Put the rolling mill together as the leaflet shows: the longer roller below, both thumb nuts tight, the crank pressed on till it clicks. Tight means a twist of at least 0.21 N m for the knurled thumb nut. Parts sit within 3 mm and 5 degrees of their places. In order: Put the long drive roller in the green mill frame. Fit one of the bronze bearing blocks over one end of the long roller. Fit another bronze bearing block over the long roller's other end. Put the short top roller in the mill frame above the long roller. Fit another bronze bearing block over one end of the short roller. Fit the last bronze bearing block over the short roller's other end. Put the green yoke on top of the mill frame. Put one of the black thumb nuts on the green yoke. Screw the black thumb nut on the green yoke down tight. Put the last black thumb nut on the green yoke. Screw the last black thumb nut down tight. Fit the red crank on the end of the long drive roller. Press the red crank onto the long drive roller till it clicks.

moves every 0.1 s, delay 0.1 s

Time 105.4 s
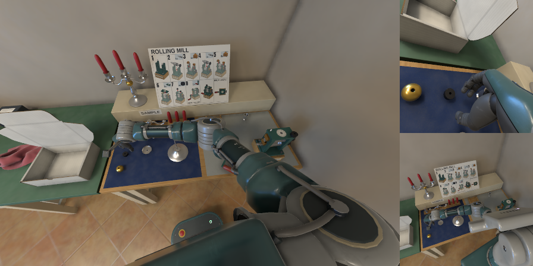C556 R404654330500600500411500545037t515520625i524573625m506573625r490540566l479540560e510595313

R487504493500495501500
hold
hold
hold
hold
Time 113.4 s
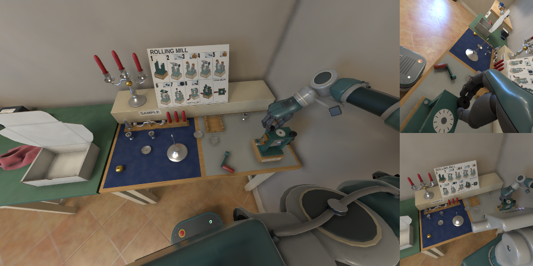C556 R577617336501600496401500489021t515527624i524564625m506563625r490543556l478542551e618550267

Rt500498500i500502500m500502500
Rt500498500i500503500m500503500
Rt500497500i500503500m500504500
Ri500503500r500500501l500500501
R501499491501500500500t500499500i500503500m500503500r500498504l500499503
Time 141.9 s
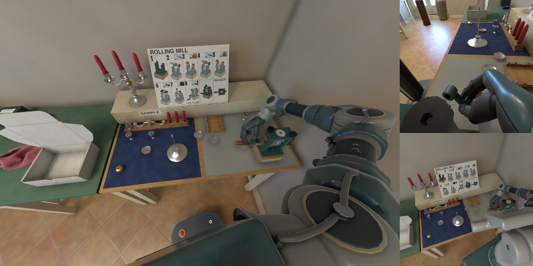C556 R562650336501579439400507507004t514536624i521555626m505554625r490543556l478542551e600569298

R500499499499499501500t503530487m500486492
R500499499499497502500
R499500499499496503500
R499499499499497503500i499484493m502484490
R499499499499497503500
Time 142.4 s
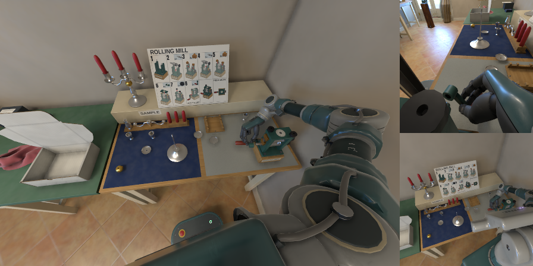C556 R562650336501578437400504503004t513536624i521555626m502554624r490543556l478542551e599571299

R499499499499497502500
R499499499499496502500t502530487i496484493m500485492
R499499499499496503500
R499499499499497503500
R499499498499497503500t504530486i499486493m500485491
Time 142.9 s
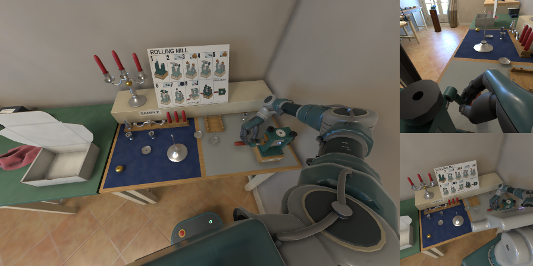C556 R562650336501577436400499497004t513535624i520555625m505554625r490543556l478542551e597572301

R500499498499496503500
R500499499499496502500
R499499499499497502500i500486494m498487492
R499499499499497503500
R499499499499497503500
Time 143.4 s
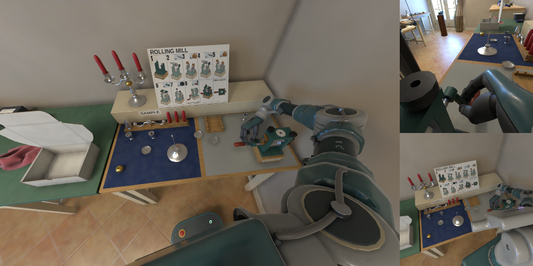C556 R562650336501575434401494491004t514536624i522554625m508555625r490543556l478542551e594574303

R499499499499497503500
R499500499499497502500
R499500499499497502500
Rt503529487i497485493m497485492
hold
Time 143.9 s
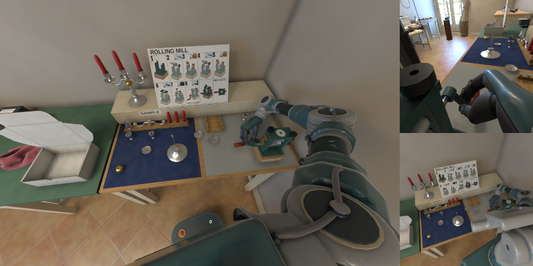C556 R562650336501574433402489486004t514536624i524555625m508555625r490543556l478542551e591577305

hold
R500499498t503529487i495484493m499484491
hold
R500498499500501499500
hold
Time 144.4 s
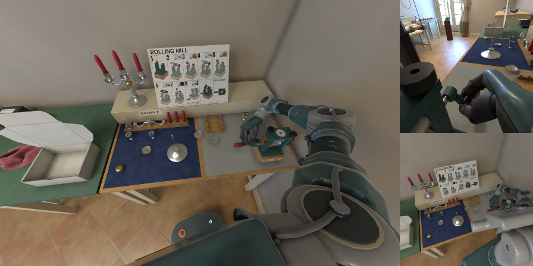C556 R562650336501574433402489486004t514536624i523555625m506555625r490543556l478542551e591577305

R500498498501501499500
hold
R500499498501501499500
hold
R500499499500502500500
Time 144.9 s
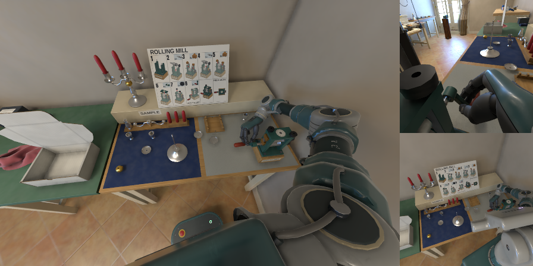C556 R563650336501575434401491488004t513536624i523555625m506555625r490543556l478542551e592576305

hold
R500499498501501499500
R500498498
R501498499
R503499499
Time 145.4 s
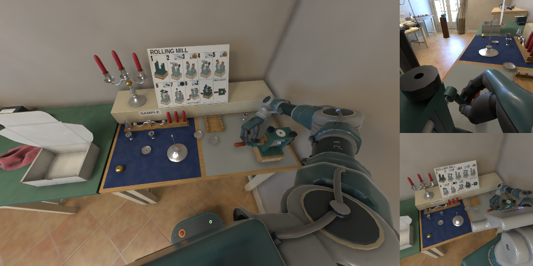C556 R563650336501575434401492490004t513536624i523555625m506555625r490543556l478542551e593575304

R505499499
R506499499
R508499500
R508499500
Rt505529487i498484493m499483490
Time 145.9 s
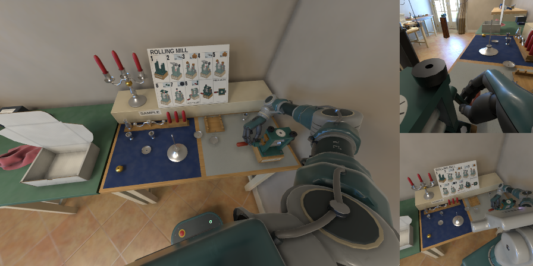C556 R567650336501575434401492490004t514536624i523555625m506555625r490543556l478542551e593576304

hold
hold
Rt503522491i496488495m499487493
Rt500508498i498496499m500496498
Rt499500500i499501500m500501500
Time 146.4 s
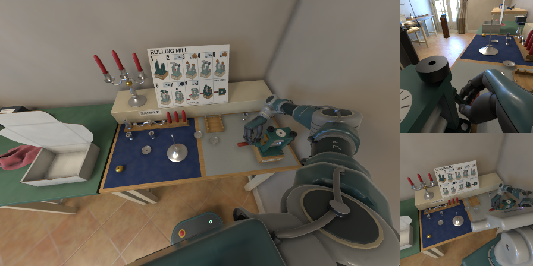C556 R567650336501575434401492490004t514535624i525555625m505555625r490543556l478542551e593576304

Rt500499500i500501500m501502500
Rt500499500i500502500m500502500
Rt500499500i500502500m500502500
Rt500497499i500506499m500505500r500499501l500499501
Rr500500503
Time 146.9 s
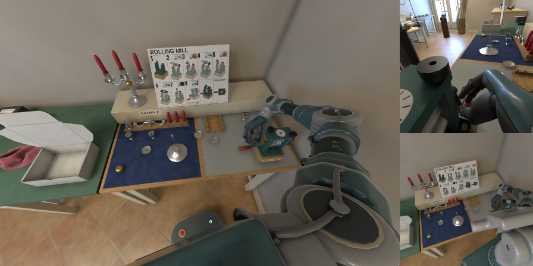C556 R567650336501575434401492490010t514533625i524558626m505558625r490543556l478542551e593576304

Rt501499500m501504500r500499504l501498505
Ri499501500r500497504l501499504
R499498499r500498506l501498504
R498493504l500499505
R497486509501500499500r500500504
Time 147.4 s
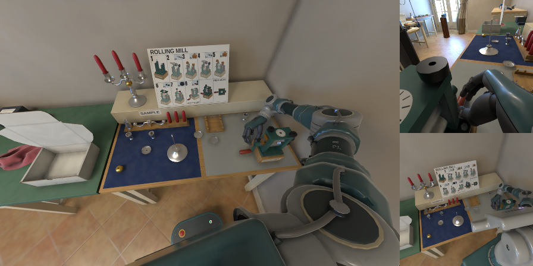C556 R567649337501575434401492490016t515531624i524562625m506562625r490540563l479539556e593576304

R495484511504498494500
R494484510509496488500e506480500
R492485509513494482500r500500501e509475499
R490485509517492478500
R487487505519491475500
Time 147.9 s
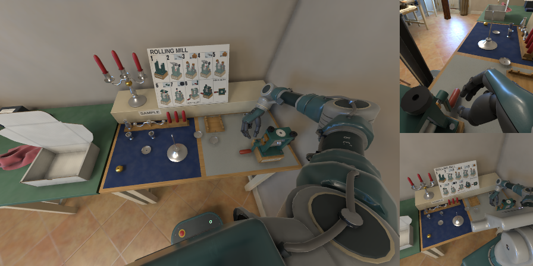C556 R565642343520582446402513483016t515531624i523562625m506562625r490540566l478539559e594568305

R486490500519491475500
R486494492519491475500
R487496485519491475500
R490497476519491474500
R494498470519491474500
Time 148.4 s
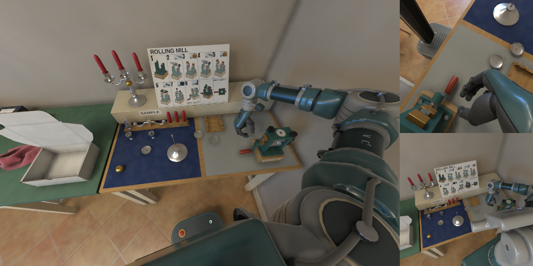C556 R561638342563575481423561481016t515531624i523562625m506562625r490540566l478539559e599560302

R498499468518492477500e502496498
R501501470515493480500
R502501477511495485500
R502502485507496490500
R501501492504498495500
